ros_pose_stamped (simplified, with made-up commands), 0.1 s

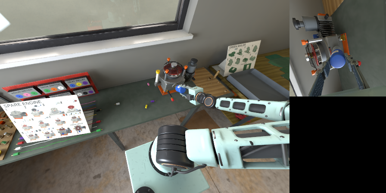R 383 -325 951, 83 -6 -56, -56 -5 -82, 51. Base. Camera -10 110 1538, 57 -20 -79, -33 -94 0
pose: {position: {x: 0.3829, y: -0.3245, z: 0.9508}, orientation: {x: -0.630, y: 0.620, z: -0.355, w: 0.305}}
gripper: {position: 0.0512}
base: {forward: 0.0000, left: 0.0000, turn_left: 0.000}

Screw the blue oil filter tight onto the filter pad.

pose: {position: {x: 0.3806, y: -0.3343, z: 0.9368}, orientation: {x: -0.611, y: 0.579, z: -0.411, w: 0.350}}
gripper: {position: 0.0419}
base: {forward: 0.0000, left: -0.0001, turn_left: 0.000}
